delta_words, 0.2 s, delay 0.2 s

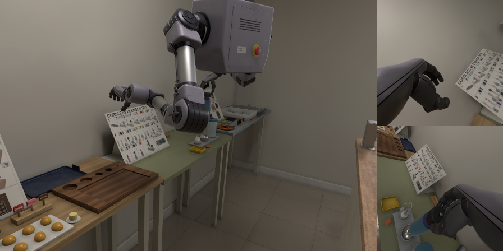R 142 268 1890, 0 100 0, -99 0 -14, 40, tips 15 18 125, 23 72 125, 5 72 125, -12 43 55, -28 40 51. L -289 248 1254, -42 74 52, 31 66 -69, 40, tips 15 -19 124, 23 -74 125, 5 -75 125, -13 -75 122, -34 -75 109. Base. Camera 1393, 1 26 97, 100 -6 0

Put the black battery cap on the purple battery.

R down 5 close 15t503532492i499486497m500483494r500500500l500499501 L close 1t500500500i500500500m500501500r500500500l500500500
